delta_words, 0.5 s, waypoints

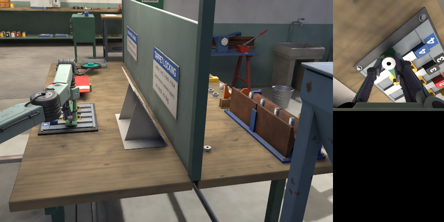R -438 604 1460, 0 100 0, -91 0 41, 29. Base. Camera 675, 1 36 93, 100 -3 0

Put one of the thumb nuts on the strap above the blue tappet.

R down 9 close 29 B500500500
